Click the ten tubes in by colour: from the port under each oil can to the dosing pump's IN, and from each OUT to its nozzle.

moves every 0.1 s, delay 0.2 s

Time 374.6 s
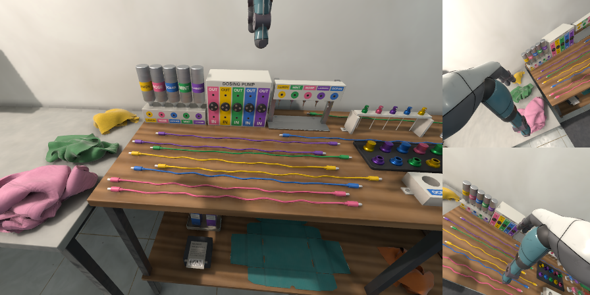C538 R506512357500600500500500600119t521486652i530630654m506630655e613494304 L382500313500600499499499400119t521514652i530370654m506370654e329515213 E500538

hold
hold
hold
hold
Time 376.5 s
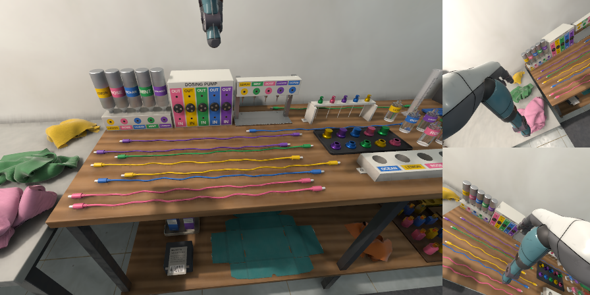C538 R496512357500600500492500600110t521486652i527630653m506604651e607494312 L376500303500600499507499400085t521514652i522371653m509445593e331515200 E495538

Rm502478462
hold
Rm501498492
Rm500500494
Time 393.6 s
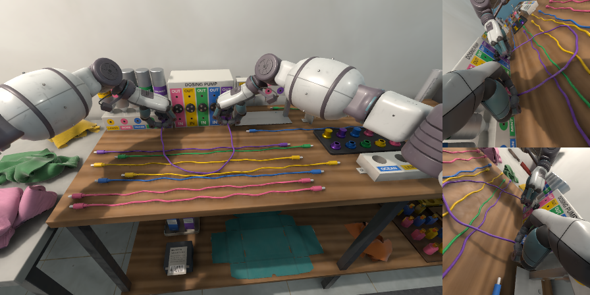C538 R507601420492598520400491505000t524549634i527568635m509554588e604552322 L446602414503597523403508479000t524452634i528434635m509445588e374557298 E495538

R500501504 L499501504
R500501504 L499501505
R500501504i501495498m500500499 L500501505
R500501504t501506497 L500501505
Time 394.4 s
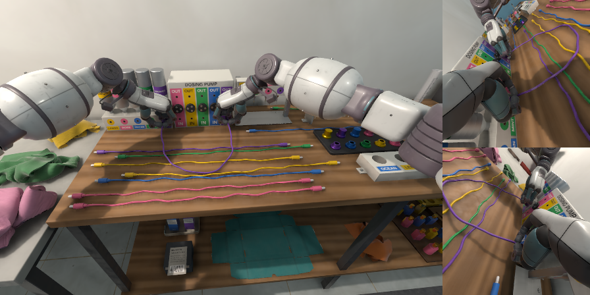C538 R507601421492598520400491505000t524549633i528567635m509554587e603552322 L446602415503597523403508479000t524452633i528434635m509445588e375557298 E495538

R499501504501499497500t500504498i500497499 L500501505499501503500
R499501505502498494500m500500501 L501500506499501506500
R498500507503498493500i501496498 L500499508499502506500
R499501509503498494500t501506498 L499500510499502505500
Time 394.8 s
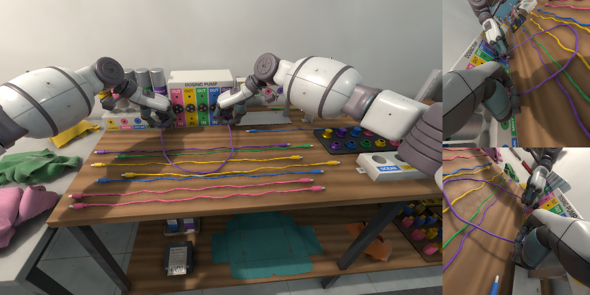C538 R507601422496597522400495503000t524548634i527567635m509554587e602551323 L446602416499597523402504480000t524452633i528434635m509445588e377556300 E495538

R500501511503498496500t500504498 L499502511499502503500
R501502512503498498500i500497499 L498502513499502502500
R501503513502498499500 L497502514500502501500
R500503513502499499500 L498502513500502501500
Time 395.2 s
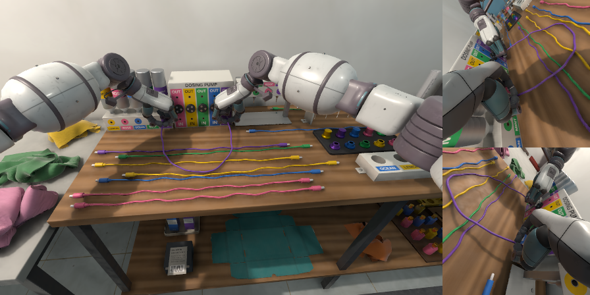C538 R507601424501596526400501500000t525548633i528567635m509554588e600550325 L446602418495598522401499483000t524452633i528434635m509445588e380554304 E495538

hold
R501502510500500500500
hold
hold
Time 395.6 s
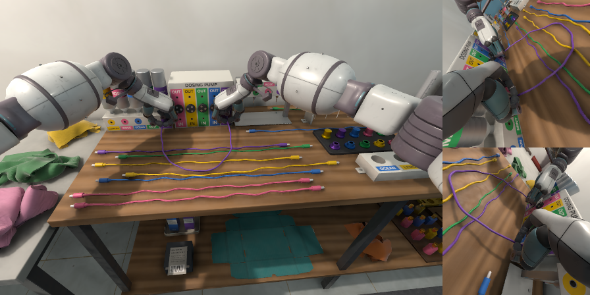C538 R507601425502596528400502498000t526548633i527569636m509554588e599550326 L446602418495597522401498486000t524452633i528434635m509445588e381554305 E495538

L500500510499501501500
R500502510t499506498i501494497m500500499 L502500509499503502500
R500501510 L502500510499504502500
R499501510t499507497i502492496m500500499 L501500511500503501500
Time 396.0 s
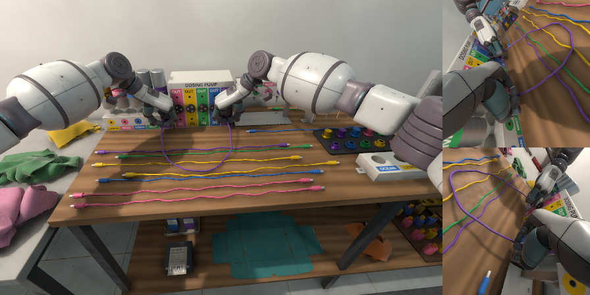C538 R507601425501596528400502497000t526548633i527569636m509554588e599550325 L446602418494597522401496488000t525453633i528435635m509445588e382554305 E495538

L500500511500502501500
R500502509t498508496m500500499 L500500512
R500502504t498509496i501491495e500495501
R500501500 L501499512
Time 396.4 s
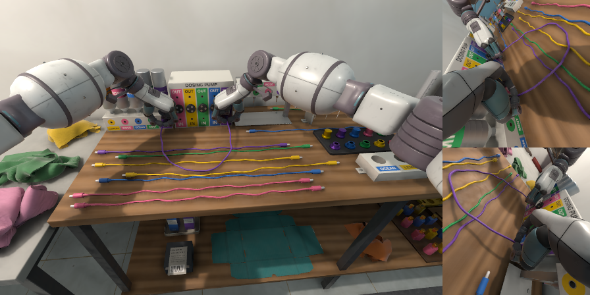C538 R506601425501596529400502497000t527548633i528569636m508554586e599550326 L447602418493597522401494491000t525453633i528435635m509445588e383554306 E495538

L501500512
Rt499510495i501490494m500501498 L501501512
R499501502 L500500512
Rt500511494i502489493
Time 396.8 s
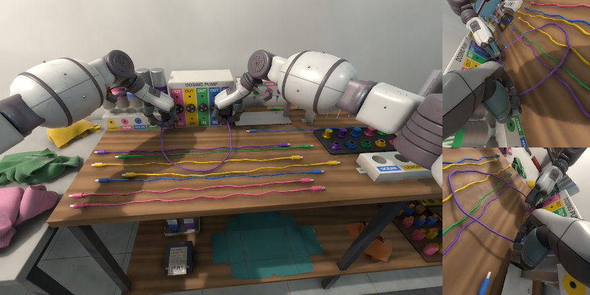C538 R507601424501596528400502498000t525548634i527569637m508555585e600548325 L447602418493597522401495491000t525454633i528436634m509445588e383554306 E495538

hold
Rt501513494i503488493m500500499
hold
Rt500513493i502487492m500500498
Rt500514492i500486492
Ri501486491 L500500511
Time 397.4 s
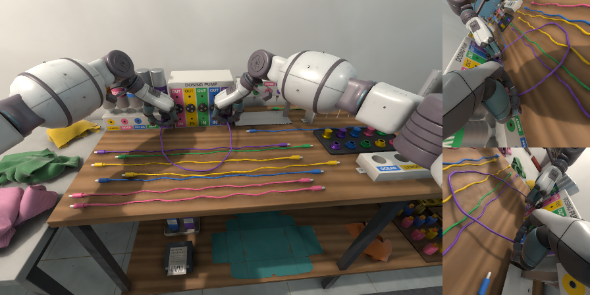C538 R507600424501596528400502498000t526549634i530568636m508555583e600548325 L447602418493597522401494491000t525454633i528436634m509445588e383554305 E495538

Rt500511493i499490493m500500501 L501500507t500496499i500499500m500500501e504494504
Rt498502497i495500497m500499506 L501499502t499500500i499494501m500500502
R501501503t501495499i499507499m500499509 L501500500t499504500i498491501m500500503
R501500503t502493500i499509500m500498506 L501501499t499504500i498491501m500500503
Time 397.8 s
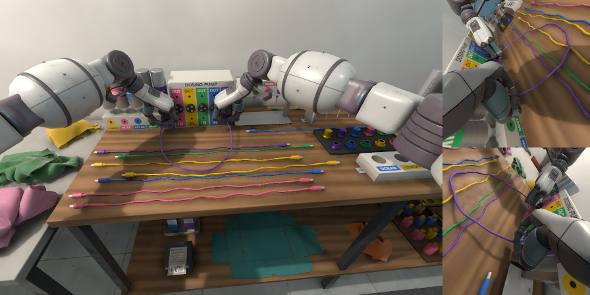C538 R506601423501596528400502498000t523548634i528566636m508555583e600548325 L446602418493597522401494491000t525454633i528435635m509445589e382553305 E495538

R501499500t501492501i498509501m500499504 L502501498t499504499i499494500
R501501495t500496501m500501503 L501500496t500503500i500498500m500500502
R502499492t500499500i500501500m500501503 L500498494
R501497490i500499500m500501502 L500496493t500500501
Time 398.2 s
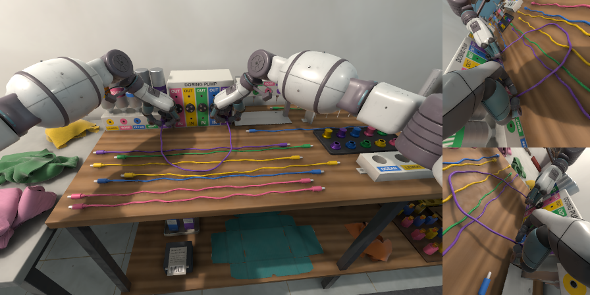C538 R506601423501596528400502498002t524541633i527575635m508553591e601548323 L447602416493597522401495491002t524458633i527425635m509446592e381553303 E495538

R501491489 L501490491t500499500
R501485487t500499500i500501500 L502484488t501500500i500499500
R502476484i500501500 L501476484t500501500
R502471481e515484494 L501471481e486487491
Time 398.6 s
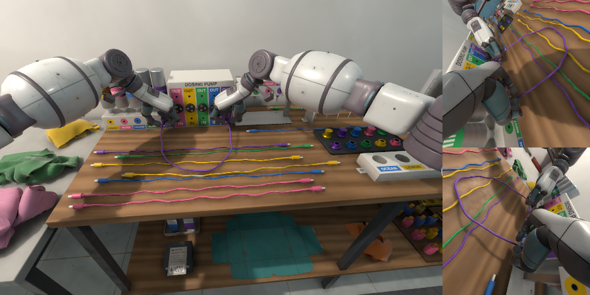C538 R507598418501596528400502498003t524541633i526576635m508554593e605547322 L447599413493597522401494491003t524459633i527425635m509446593e378551301 E495538

R505477485499502501500 L499477485499498499500e487488491
R509489493499504501500 L497489491499495499500
R516497497498508501500 L493497494499490498500
R523497497497512502500 L489496494499486498500
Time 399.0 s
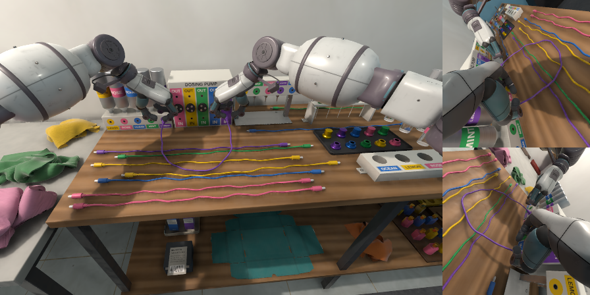C538 R508588412501596528400501500005t524540633i527576635m508554593e611542320 L447590406493597521401495489004t524460633i527424635m509446593e373547298 E495538

R529494495497515502500 L486494490498484497500
R531492493498516503500e529491482 L486491488499483497500
R531493494498517503500 L485493488499483497500
R531494494497517503500 L485493489499482497500e482492482
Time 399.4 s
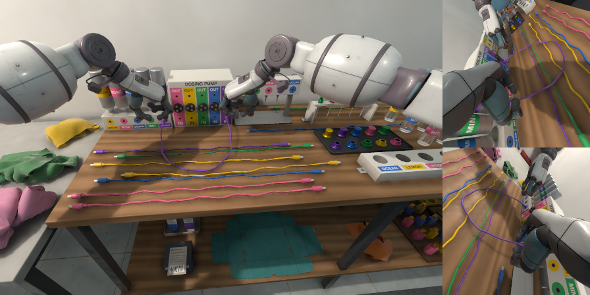C538 R519586410504597524402499519005t524540633i527576635m508554593e622540313 L442587403492598518405498469004t524460633i527424635m509446593e365546291 E495538

R531495495497516502500 L485494490498482497500e484491483
R531494495497516502500 L485493490498482497500e484492482
R531494494497517502500 L485495489499483497500
R531495494498517502500 L485495489499483498500
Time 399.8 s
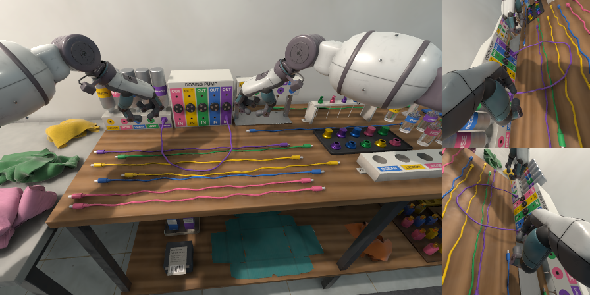C538 R532584408505598519409496542005t524540633i527576635m508554593e632537305 L436585398491599513417500445004t524460633i527424635m509446593e357543283 E495538

R532498493498516502500 L485498489499482498500
R533501493497516503500 L485500489499482497500
R533503493497517503500e519497480 L485503488499482497500
R533504493497517502500 L484504488498482497500
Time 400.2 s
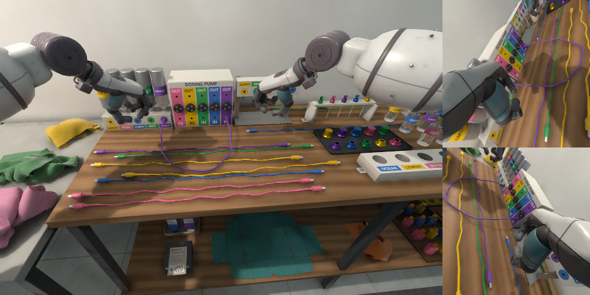C538 R546582404506599514423495563005t524540633i527576635m508554593e641536297 L430583393492599510434502425004t524460633i527424635m509446593e351542275 E495538

R532504492497516502500 L484504488498482498500
R533505493497516502500 L484505489499483498500
R533504493498516502500 L485504489499483498500e490497484
R533504493498516502500 L485504488498482497500e492496487
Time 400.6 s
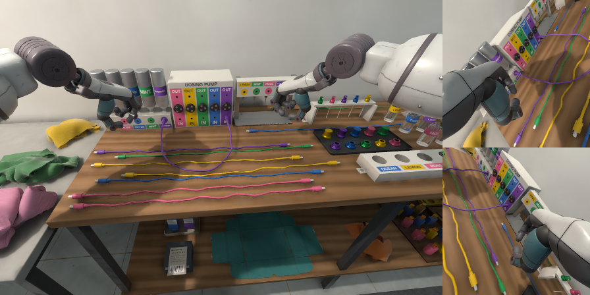C538 R560584401504600509441496580005t524540633i527576635m508554593e649536288 L423585388494600506456502410004t524460633i527424635m509446593e347542269 E495538

R532506492497516502500 L484504488498482497500
R532508493497517502500e511499484 L485507489499482498500
R528511494497516502500e510499485 L486512490499483498500
R524515495498515502500e507501489 L489516491499484498500
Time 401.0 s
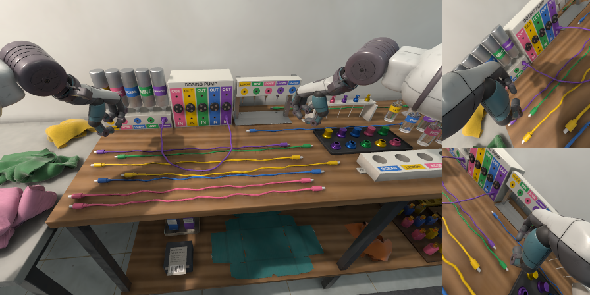C538 R574586398502600504462497592005t524540633i527576635m508554593e654536280 L416587383497600502481502402004t524460633i527424635m509446593e343541263 E495538

R518516496498512501500 L492516494498487498500
R511512498499508501500 L495512497499491499500
R506507499499504500500 L497508498
hold
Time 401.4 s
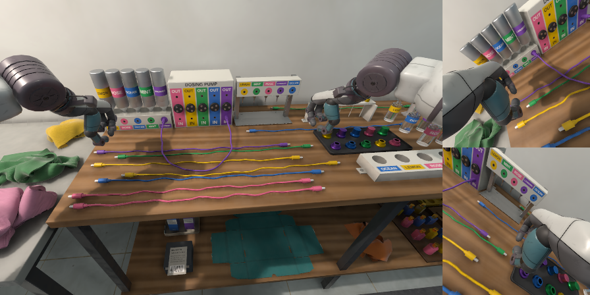C538 R583592396500600501481499598005t524540633i527576635m508554593e657537276 L412593380500600500503500400004t524460633i527424635m509446593e342543261 E495538

L500499500500500500500
hold
hold
hold
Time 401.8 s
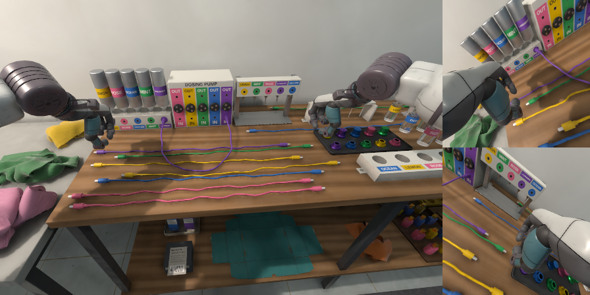C538 R584593395500600500483500599005t524540633i527576635m508554593e657537276 L412594379500600500505500400004t524460633i527424635m509446593e342543260 E495538

R493506499501501498500 L507506500500499503500
R485513498501503495500 L515513500501499505500
R477521496501504492500 L523521501501499508500
R474524496501504490500 L525523502501498509500
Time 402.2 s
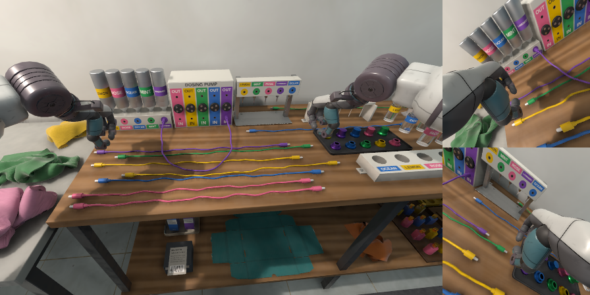C538 R581596395503600501485499599005t524540633i527576635m508554593e656538278 L414597379496600501506501400004t524460633i527424635m509446593e344544263 E495538

R477524497501504491500 L523524501501498508500
R483521498501503494500e489504516 L517522500501498506500e511507516
R491518498e494503508 L509518500500499504500e507505510
R498515498 L503514500e503504504
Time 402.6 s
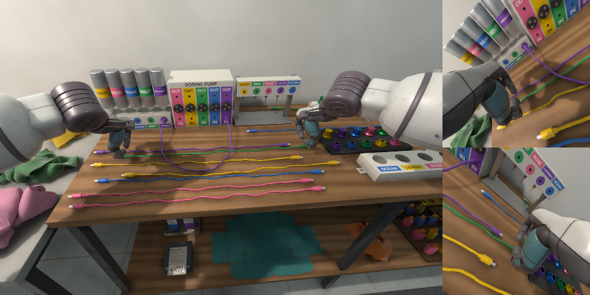C538 R572605394515599502491500600005t524540633i527576635m508554593e650540285 L423606379485599502509503400004t524460633i527424635m509446593e349548271 E495538

R500511499 L501511500e500503500
R500508500 L500508499
hold
hold
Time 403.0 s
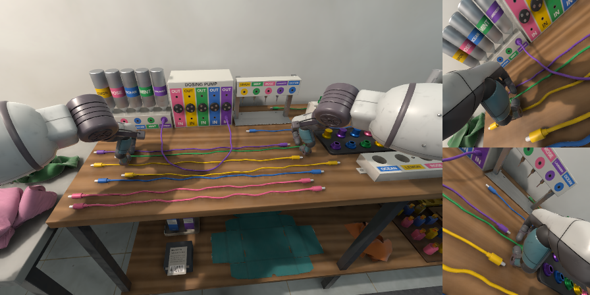C538 R572610393515599502491499600004t524540633i527576634m508554593e650542286 L424611379484599501509503400004t524460633i527424635m509446593e350549273 E495538

Rt500502500i500500501 Lt500498500i500502500
Rt500505500i500496501 L500501501t500494500i500505500
hold
Rt500504500i500496501 Li500505500
Rt500503500i500496501 Lt500497500i501505500
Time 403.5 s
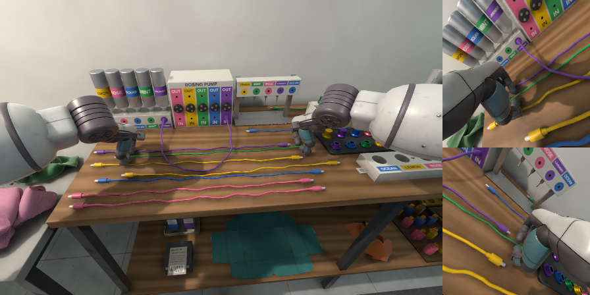C538 R572610394515599502491499600001t524543633i527574635m508554593e650542286 L424611379484599502509503400000t524456633i527427635m509446593e350549273 E495538

R500503499t500503500i500496501 Lt500497500
Rt500503500i500496501 Lt500496500i501504501
Rt500504500i500496501 Lt500495500i500505500
Rt500504500i501495500 Lt500495499
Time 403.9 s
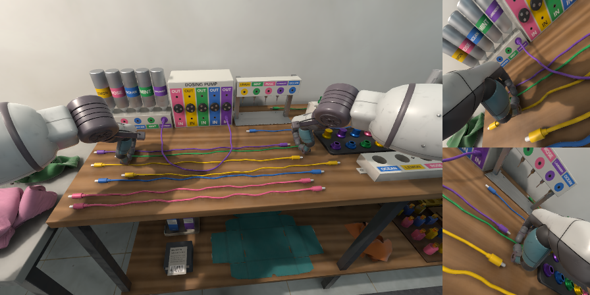C538 R572610394515599502491499600000t524547633i527570635m508554593e650542286 L424611380484599502509503400000t524453634i528431635m509446593e350549273 E495538

Rt500501500 Lt501494496i501506497m500500499
Rt501504497i501496498m500500499 Lt501493495i501507496m500500497
Rm500500498 Lt501495497i501505497m500500496
R500503499m500500497 L500501500
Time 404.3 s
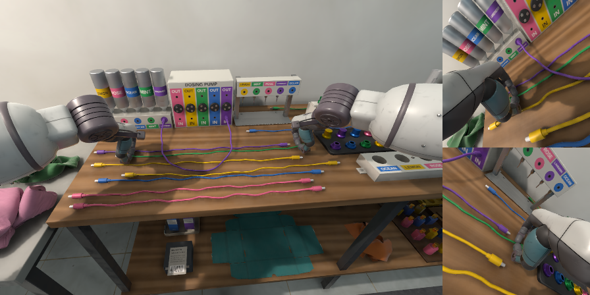C538 R572610394515599502491499600000t524548634i528568636m508554593e650542287 L424611380484599502509503400000t524452635i527433636m509446593e350549273 E495538

R499499499t500504498 L501497500t500495498
R498493499 L502492500
R496482499i500496499m500500499 L504481499
R494471496500499499500m500500499 L505471497500502500500m500500499
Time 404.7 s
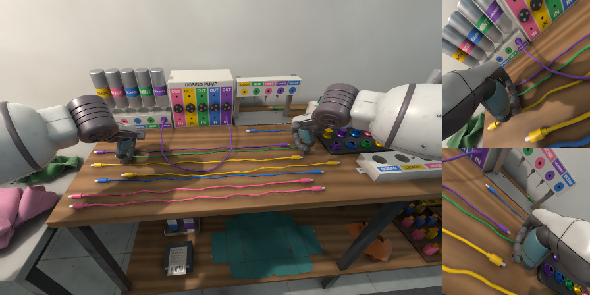C538 R571610393515599502491499600000t525548633i528568635m508554590e650542286 L424610379484599501509503400000t524452634i527433636m509446589e350549273 E495538

R492468487500495499500m500500498e504487496 L505467489501506500500e494485492
R490470478499490499500e508486490 L503470479501510500500
R490474467499486499500e512489483 L501474468501514501500m500500499
R490477460498483498500e514492479 L500478461500517501500
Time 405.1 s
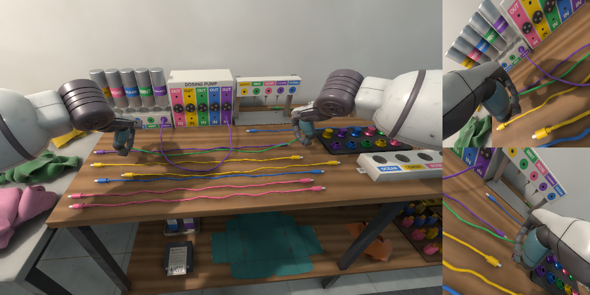C538 R569600391516599503488499599000t524548634i527567635m508554589e650538285 L426601377484599502505503400000t524452634i527433636m509445589e349545271 E495538

R490478457498482498500e514493478 L499478458501519501500
R489480458498482499500e514494478 L499480458501519501500
R488482462498482499500e512496481 L498482462500519500500m500500501
R485482469498481499500e508494487 L498482470500519500500
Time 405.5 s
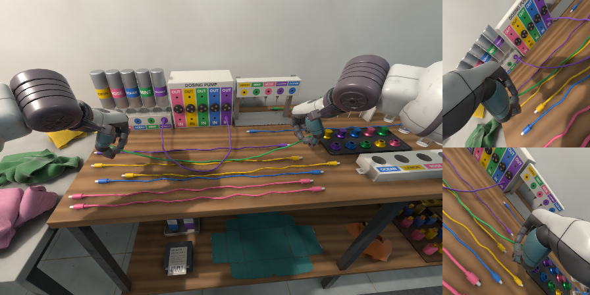C538 R565590376518598505466501594000t524548634i527567635m508554588e656535278 L426590363483598508481505402000t524452634i527433636m509445588e341541258 E495538

R478487485497481498500m500500501 L497487487501520500500
R471491503498482498500 L496492505501520500500e497495489
R465496518498482498500 L494496520501519499500
R462498524499482498500 L495498527501519499500
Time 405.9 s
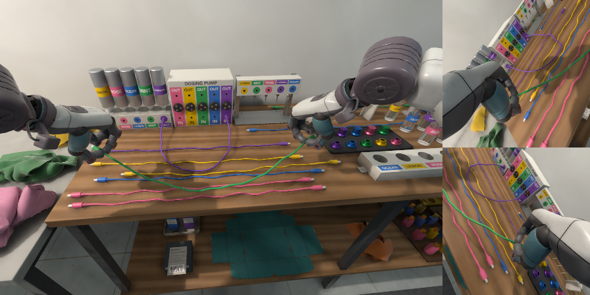C538 R556581364519598509439504579000t524548634i527567635m508554588e657530276 L425581351486598516451507413000t524452634i527433636m509445589e335537243 E495538

R461499525499482498500 L495499529502519499500
R461498524499483499500 L495498529502519499500
R461500524500483500500 L497500528502518498500
R460502525501483501500e472501530 L500503529503517498500
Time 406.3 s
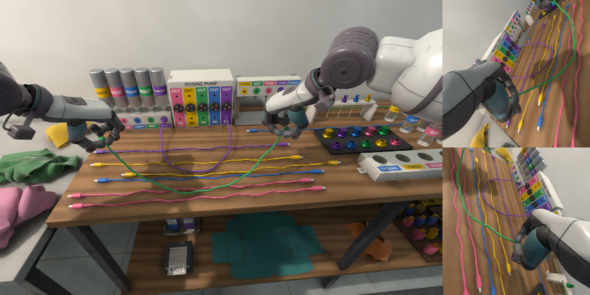C538 R540580373519597513421508560000t524548634i527567635m509554589e645530292 L423581362492597521429509430000t524452634i527433636m509445589e336539247 E495538

R459506525502484502500e469503530 L503507530503516498500
R457509525502486504500e471508527 L506510530503515498500
R456511525503486505500e470514526 L508511530502514497500
R457511525503486505500e467515526 L509512530502514497500
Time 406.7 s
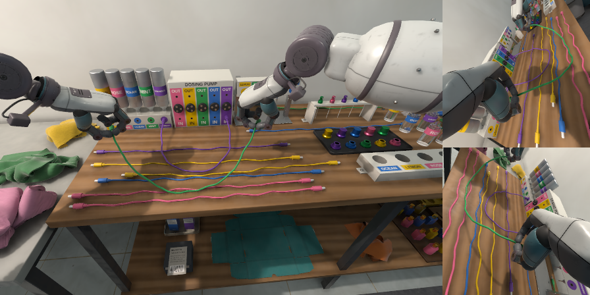C538 R525582383516597517409507542000t524548634i527567635m509554589e636531302 L424582373500597525416513448000t524452634i527433636m509445589e339541254 E495538

R457511525503486505500e465515525 L509511530503514497500
R457512525502486505500e463516524 L508513530503513497500
R458512525502486506500e464519521 L508512530503513497500
R462512525503487507500 L507513529502512498500
